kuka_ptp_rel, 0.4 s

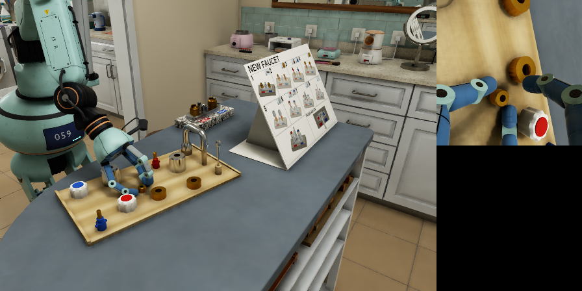R joints 16 38 108 -52 -24 92, 605 -102 870, 68 12 -72, 50 -80 34, 34, tips 0 -24 146, 22 13 146, -21 13 146. Torso joints 266. Camera 1140 -494 1292, -55 70 -45, 79 62 0

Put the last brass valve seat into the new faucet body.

PTP_REL {A1 0.00, A2 -0.14, A3 0.09, A4 -0.06, A5 0.03, A6 0.07}
GRIP(26.9)
SET_thumb({thumb_x 0.0, thumb_y 8.3, thumb_z 0.0})
SET_middle({middle_x 4.6, middle_y -2.9, middle_z 0.4})
